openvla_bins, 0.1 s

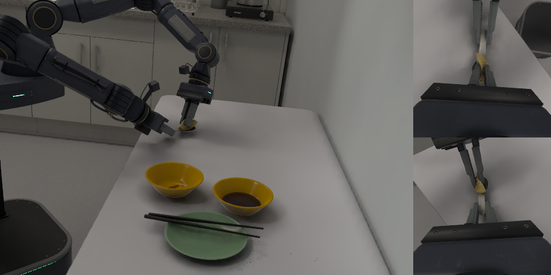R -116 -21 1405, 54 36 76, 69 33 -64, 15. L -66 -49 1455, -31 95 -6, -73 -20 65, 10. Camera 1308, 9 -92 -38

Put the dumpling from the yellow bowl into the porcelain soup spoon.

128 128 128 128 128 128 29 128 128 128 129 128 128 21
